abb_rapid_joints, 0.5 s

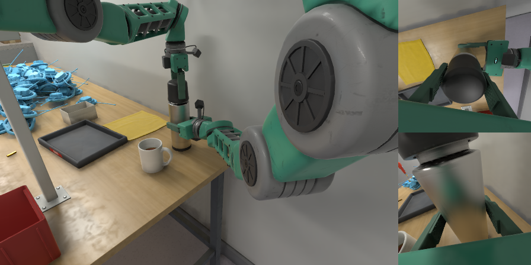R joints -4 -11 33 50 -89 33 65, 606 -81 107, 82 53 -21, 54 -84 0, 74. L joints -28 58 9 23 144 111 98, 597 -89 225, 0 0 -100, -96 -26 0, 72. Torso joints 377. Camera -188 -101 504, 87 -6 -49, -8 -100 -2
T_ROB_R: MoveAbsJ [-4.0,-11.3,32.6,50.1,-89.2,32.7,64.7], vmax, fine, tool0;
T_ROB_R: g_MoveTo 73.7;
T_ROB_L: MoveAbsJ [-28.5,58.2,9.4,23.5,144.3,110.9,97.7], vmax, fine, tool0;
T_ROB_L: g_MoveTo 72.0;
Set_torso [376.6];

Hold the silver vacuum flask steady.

T_ROB_R: MoveAbsJ [-1.2,-8.9,32.4,47.4,-95.4,42.8,63.0], vmax, fine, tool0;
T_ROB_R: g_MoveTo 64.1;
T_ROB_L: MoveAbsJ [-28.5,57.3,13.5,18.6,145.3,108.3,43.4], vmax, fine, tool0;
T_ROB_L: g_MoveTo 62.8;
